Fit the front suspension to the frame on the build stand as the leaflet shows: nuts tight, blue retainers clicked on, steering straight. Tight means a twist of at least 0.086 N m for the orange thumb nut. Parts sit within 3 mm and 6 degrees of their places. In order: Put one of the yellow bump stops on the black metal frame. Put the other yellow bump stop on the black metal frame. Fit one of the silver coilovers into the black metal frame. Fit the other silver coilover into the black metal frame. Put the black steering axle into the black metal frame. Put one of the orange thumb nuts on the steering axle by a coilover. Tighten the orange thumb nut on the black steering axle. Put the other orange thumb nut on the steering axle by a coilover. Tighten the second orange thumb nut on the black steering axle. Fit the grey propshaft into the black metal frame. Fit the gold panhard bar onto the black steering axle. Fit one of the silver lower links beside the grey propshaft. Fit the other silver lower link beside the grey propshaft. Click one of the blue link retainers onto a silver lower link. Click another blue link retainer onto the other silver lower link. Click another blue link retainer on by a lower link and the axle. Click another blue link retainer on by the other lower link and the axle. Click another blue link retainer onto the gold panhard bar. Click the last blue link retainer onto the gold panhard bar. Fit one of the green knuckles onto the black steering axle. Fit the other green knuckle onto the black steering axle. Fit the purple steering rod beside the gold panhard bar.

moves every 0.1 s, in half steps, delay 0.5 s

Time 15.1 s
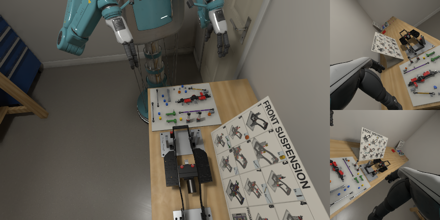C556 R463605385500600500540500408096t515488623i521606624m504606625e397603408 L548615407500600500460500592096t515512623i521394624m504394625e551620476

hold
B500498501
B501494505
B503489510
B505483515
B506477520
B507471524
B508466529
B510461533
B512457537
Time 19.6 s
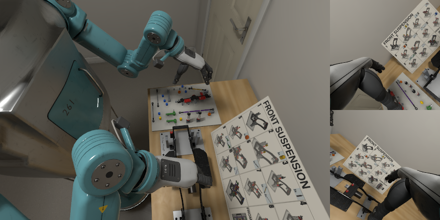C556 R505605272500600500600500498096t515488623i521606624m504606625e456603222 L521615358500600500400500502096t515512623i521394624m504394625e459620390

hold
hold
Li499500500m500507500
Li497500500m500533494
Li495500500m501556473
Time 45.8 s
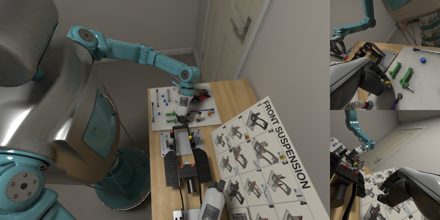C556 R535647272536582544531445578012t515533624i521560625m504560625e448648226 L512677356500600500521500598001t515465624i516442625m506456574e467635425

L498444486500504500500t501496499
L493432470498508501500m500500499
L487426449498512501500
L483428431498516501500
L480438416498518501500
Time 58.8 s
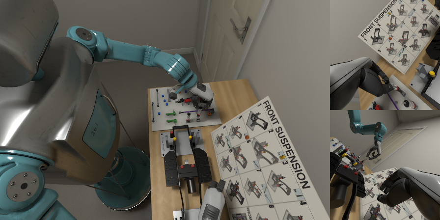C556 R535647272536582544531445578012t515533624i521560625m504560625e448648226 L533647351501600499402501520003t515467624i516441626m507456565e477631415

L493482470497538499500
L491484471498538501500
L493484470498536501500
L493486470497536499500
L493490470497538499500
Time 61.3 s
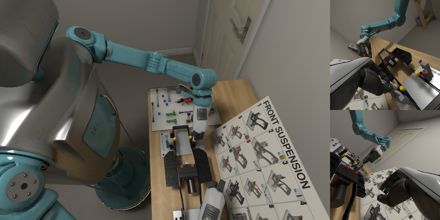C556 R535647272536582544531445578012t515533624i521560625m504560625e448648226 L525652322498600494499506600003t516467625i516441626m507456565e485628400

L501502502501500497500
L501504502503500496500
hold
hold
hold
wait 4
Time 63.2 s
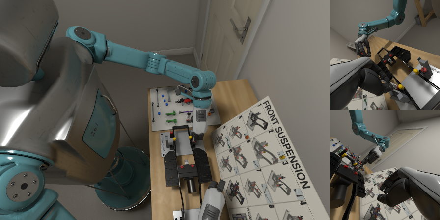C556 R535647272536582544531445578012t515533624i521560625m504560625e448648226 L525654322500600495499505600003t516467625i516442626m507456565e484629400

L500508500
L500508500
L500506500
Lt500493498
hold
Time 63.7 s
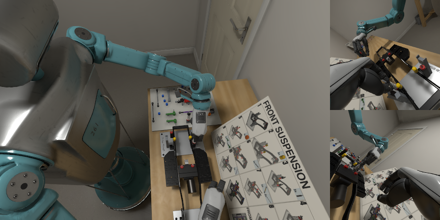C556 R535647272536582544531445578012t515533624i521560625m504560625e448648226 L525658322500600495499505600003t516467625i516442626m507456565e483630400

hold
hold
hold
hold
hold
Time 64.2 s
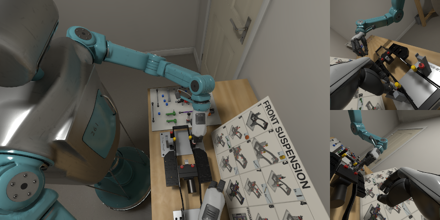C556 R535647272536582544531445578012t515533624i521560625m504560625e448648226 L525659322500600495499505600003t516467625i516441626m507456565e483631400

L500502500502500499500
L500506500
L500508500
L500508500
L500508500
L500510500
L500508500
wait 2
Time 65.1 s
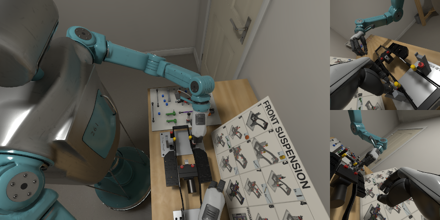C556 R535647272536582544531445578012t515533624i521560625m504560625e448648226 L525660322500600496499504600003t516467625i516441626m507456565e483631400

hold
Lt500496499i500504499
Lt500499500i500501500
Lt500501500i500499500
Lt500502500i500499500
Lt500502500i500498500
Lt500503500i500497500
Lt500504500i499496500
Lt500503500i499496500m500500501
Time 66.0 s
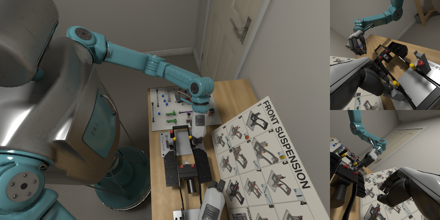C556 R535647272536582544531445578012t515533624i521560625m504560625e448648226 L525662322500600496499504600005t516468625i516440626m507456565e482632400

Lt500503500
Lt500503500
Lt500504500
hold
Lt500505500
hold
L501498502t500505501
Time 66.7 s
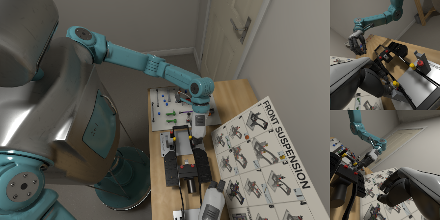C556 R535647272536582544531445578012t515533624i521560625m504560625e448648226 L525662322500600496499504600009t516470624i515435626m507456566e482632400

L501490502t500506501
L499476503500498500500
L500464504499494498500t501505501
L499460507499488498500t501502501
L499464512500476500500t500497500i500500499m500500502
L497472517501466502500t499495499i500501499m500502504
L496478520501464502500t499495499m500502504
L497482521500464500500m500501504
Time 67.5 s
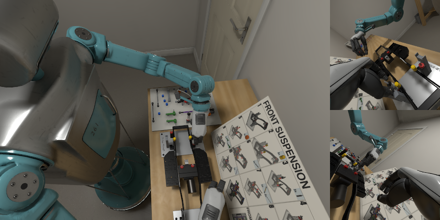C556 R535647272536582544531445578012t515533624i521560625m504560625e448648226 L525659322500600496498504600014t516474625i515435626m507456566e483631400

L497484521500464500500t500498500
L498486523500464500500m500500502
L498486523501464502500m500499502
L496488524501464502500i500501500e492496521
L496490524502464499500
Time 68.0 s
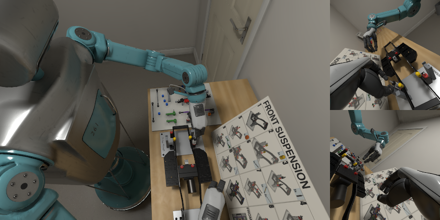C556 R535647272536582544531445578012t515533624i521560625m504560625e448648226 L525650326501600497473504596010t515471624i515436625m507458570e482630405

L496492524502464499500m499499501
L496492524501464502500
L498492523501464502500
L498492523501464502500
L496494524500462500500
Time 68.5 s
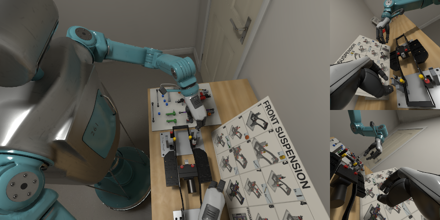C556 R535647272536582544531445578012t515533624i521560625m504560625e448648226 L524647333502600497443503582009t515470624i515436625m507457573e479630411

L497496526500462500500
L496496524501464502500
L498496523501464502500
L498498523503464501500
L498500523503464501500
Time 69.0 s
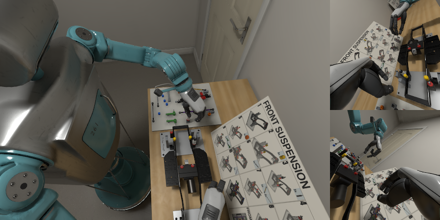C556 R535647272536582544531445578012t515533624i521560625m504560625e448648226 L523645339502600498419502559009t515470624i515437625m506456574e478631414

L498500523501464502500
L497502521500464500500
L497504521500464500500
L497508521501464502500
L498512519501466502500
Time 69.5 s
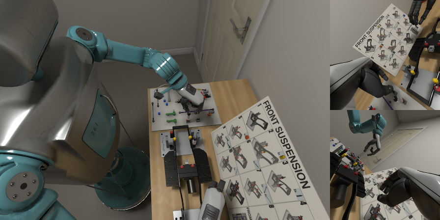C556 R535647272536582544531445578012t515533624i521560625m504560625e448648226 L522644346501600499404502528009t515470624i515437625m506456574e477632413

L498520514503470501500
L498526510502478499500
L500528504500488500500
L501522502
hold
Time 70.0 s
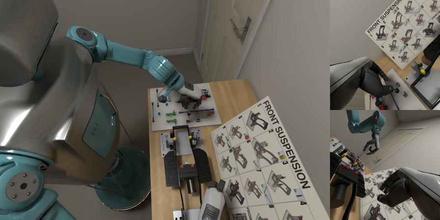C556 R535647272536582544531445578012t515533624i521560625m504560625e448648226 L521645351501600499400501496009t515470624i515437625m506456574e477634411

hold
hold
hold
L500500500
hold
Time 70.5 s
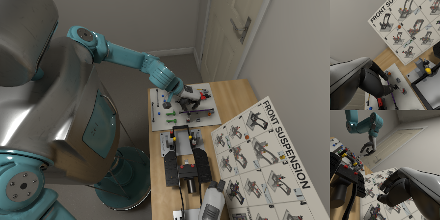C556 R535647272536582544531445578012t515533624i521560625m504560625e448648226 L521651353500600500402500482009t515470624i515437625m506456574e475637410

hold
L498520501t500502500i500497500
L498540501
L498546501i500498500
L500540500e487508510
L500532500
L500520500
L500510500
hold
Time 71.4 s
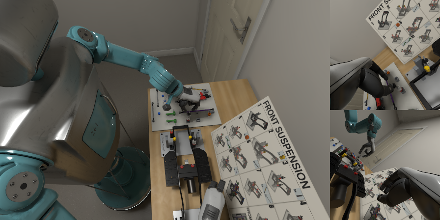C556 R535647272536582544531445578012t515533624i521560625m504560625e448648226 L521655353500600500402500482011t515471624i515435625m506456574e473639411

hold
hold
Lt500494500i500505500
hold
Li500505500
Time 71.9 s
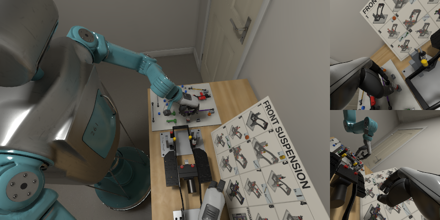C556 R535647272536582544531445578012t515533624i521560625m504560625e448648226 L521662353500600500402500482012t515472625i515435625m506456574e470640412

Lt500495500i501505500
Lt500499499i500502499
Lt500495498i501506498m500500498
Lt500494498m500500497
hold
Lm500500497
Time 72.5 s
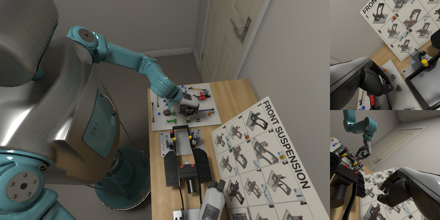C556 R535647272536582544531445578012t515533624i521560625m504560625e448648226 L521662353500600500402500482005t515467625i516439626m506456574e470640412

Lm500500497
Lm500500497
hold
L500490500m500500497
L500482500
L500476500
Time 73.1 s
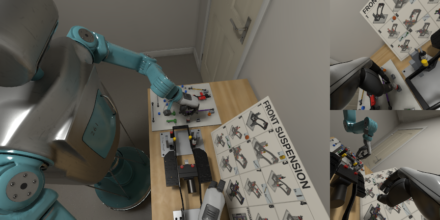C556 R535647272536582544531445578012t515533624i521560625m504560625e448648226 L521662353500600500402500482003t515466624i516440625m506456571e470640412

L500474500
L500474500
L500478500501500502500
hold
L500496500
Lt501494499m500500499
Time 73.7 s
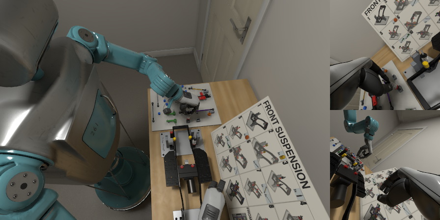C556 R535647272536582544531445578012t515533624i521560625m504560625e448648226 L521659353501600500402500482003t515466624i516440625m506456566e471640412

hold
hold
hold
hold
L497482499500504500500
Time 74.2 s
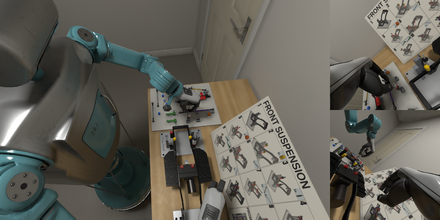C556 R535647272536582544531445578012t515533624i521560625m504560625e448648226 L521655353500600500402500482003t515466624i516440625m506456566e473638411

L495462494500510500500
L491452486500522500500
L489454481500532500500e521466512
L486460476500538500500e524452524
L483464473500538500500e524448526
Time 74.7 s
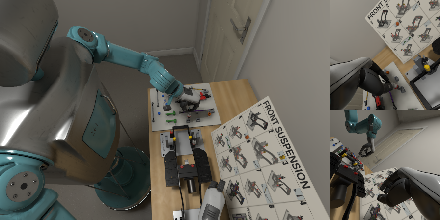C556 R535647272536582544531445578012t515533624i521560625m504560625e448648226 L521655353500600500402500482003t515466625i516440625m506456566e473638411

L482468471500538500500e518460516
L482470471498538501500
L482476471498538501500t502494498
L482478471500538500500
L481480469500538500500
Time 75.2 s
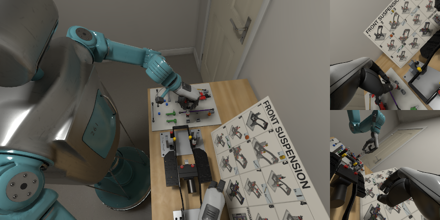C556 R535647272536582544531445578012t515533624i521560625m504560625e448648226 L519644349500600500400500504003t515466625i516440625m506456566e478631413

L481482469500538500500
L481484469500538500500
L481486469498538501500
L481490469498538501500
L481492469500538500500
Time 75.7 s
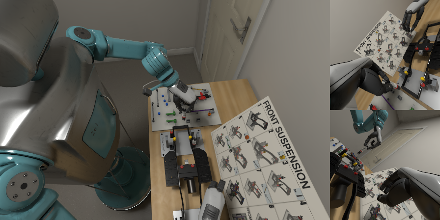C556 R535647272536582544531445578012t515533624i521560625m504560625e448648226 L514637342500600501408500538003t516466624i516440625m506456566e482624414

L481496469500538500500
L481498469500538500500
L482504471500538500500
L482508471500538500500
L482516471499538503500
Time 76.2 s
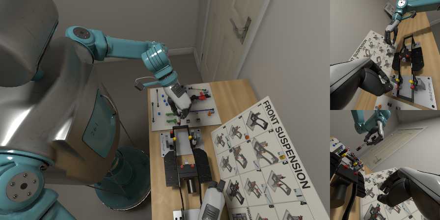C556 R535647272536582544531445578012t515533624i521560625m504560625e448648226 L508633334501600500426500568003t517466624i516440625m506456566e484622412

L483524473499538503500
L487540477500536500500
L489552481500532500500
L492560488500520500500
L498560496
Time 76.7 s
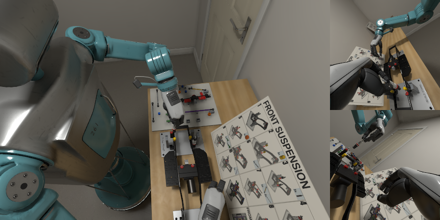C556 R535647272536582544531445578012t515533624i521560625m504560625e448648226 L504633326501600501454500589003t517466624i516440625m506456566e485622408

L500550500
L500534500
L500518500t499495498
hold
hold
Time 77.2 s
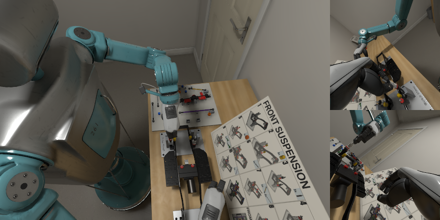C556 R535647272536582544531445578012t515533624i521560625m504560625e448648226 L500644320500600501482500598003t517466624i516440625m506456566e483627406

hold
hold
hold
hold
L500502500
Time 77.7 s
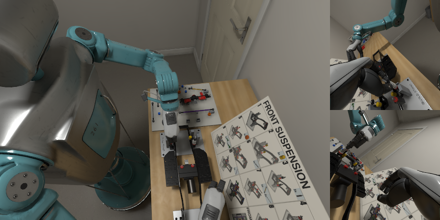C556 R535647272536582544531445578012t515533624i521560625m504560625e448648226 L500652320500600501482500598003t516466624i516440625m506456566e480631407

L500506500
L500510500
L500512500
L500512500498502501500
L501512502
L501512502t501495499
L500512500
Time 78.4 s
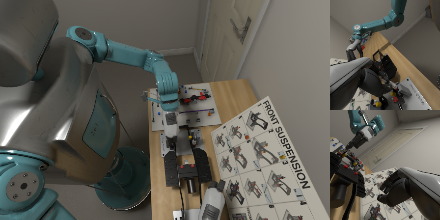C556 R535647272536582544531445578012t515533624i521560625m504560625e448648226 L500653320501600500482500598003t515466624i516440625m506456566e480632408

L500512500
L500510500
L500510500
L500510500
L500510500
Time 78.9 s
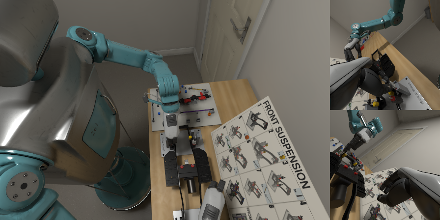C556 R535647272536582544531445578012t515533624i521560625m504560625e448648226 L500656320500600500483500598003t515466624i516440625m506456566e479633408

hold
hold
hold
hold
hold
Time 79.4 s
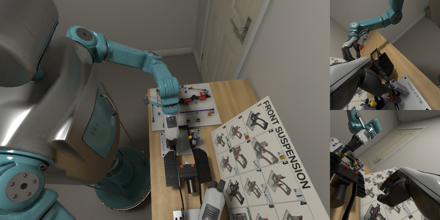C556 R535647272536582544531445578012t515533624i521560625m504560625e448648226 L500659320500600500483500598003t516466624i516440625m506456566e478634409

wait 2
L500502500
L500504500499498498500
L500508500
L500508500
L500508500
L500508500
L500508500
hold
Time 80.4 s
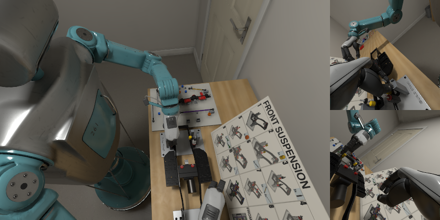C556 R535647272536582544531445578012t515533624i521560625m504560625e448648226 L500660320501600499482501598003t516466624i516440625m506456566e477635409

L500502500
hold
hold
Lt501496499i500504499
Lt500499500i500501500
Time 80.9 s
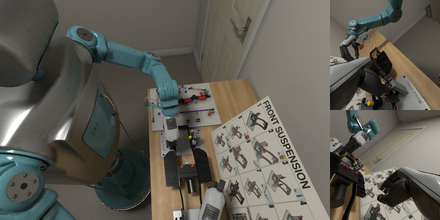C556 R535647272536582544531445578012t515533624i521560625m504560625e448648226 L500662320501600499482501598003t516466624i516440625m506456566e476636409

Lt500501500i500499500
Lt500502500i500498500
Lt500502500
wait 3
L500498500t500501500
L500490500
L500478500
L500462500i500499500m500500502
L503452507m500499504
L514450529
L526458554m500499504
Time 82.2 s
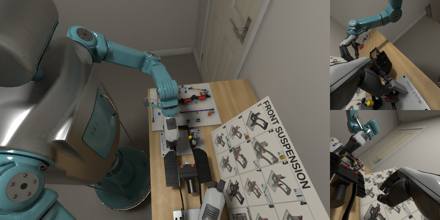C556 R535647272536582544531445578012t515533624i521560625m504560625e448648226 L500662320501600499482501598007t516468624i516438625m506456566e476636409

L536474576i499500500m500500502
L544488588t499501500m500500502
L546498593501498502500m500500502
L544506594
L543512592m500500502
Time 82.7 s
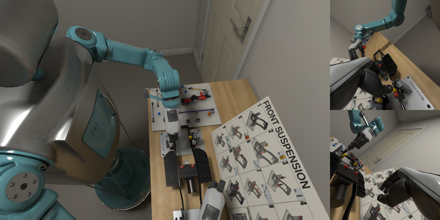C556 R535647271536582544531445578012t515533624i521560625m504560625e448648226 L502651324501600499482501598008t516469624i516437625m506455569e479631410

L543514592
L545518591m500501501
L545520591m500501501
L543524590
L541528587
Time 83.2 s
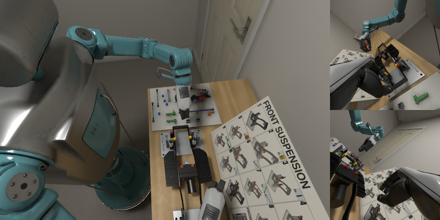C556 R535647272536582544531445578012t515533624i521560625m504560625e448648226 L514649347500600499481501598009t515470624i515437625m506455572e474626425

L538532580500500500500m500500501
L532534567
L523538549
L514538531
L507532514
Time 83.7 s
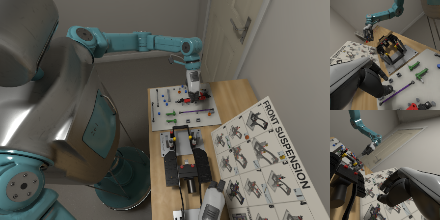C556 R535647272536582544531445578012t515533624i521560625m504560625e448648226 L525655372500600499481501598008t515470624i515437625m506456574e467624435

L502522504
L499512498
hold
hold
L500500500
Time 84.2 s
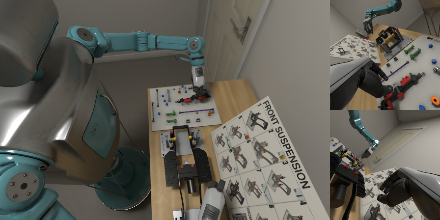C556 R535647272536582544531445578012t515533624i521560625m504560625e448648226 L532664385500600499481501598008t515470624i515437625m506456574e465624436

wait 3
Lt500504500i500496500
Lt500510500i500490500
Lt500515500i500485500
Lt501516500i500484500
Lt500511500
hold
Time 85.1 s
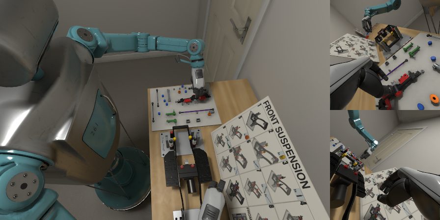C556 R535647272536582544531445578012t515533624i521560625m504560625e448648226 L532666385500600499481501598008t515470624i515437625m506456574e465625436

Lt500502500
hold
hold
hold
L500506500
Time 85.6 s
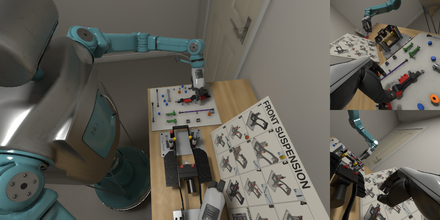C556 R535647272536582544531445578012t515533624i521560625m504560625e448648226 L532666385500600499481501598035t515487624i515419626m506456575e465625436

L500526500501500502500
L500542500
L502544499503500501500
L502538499
L500528500
L498518501
L500508500
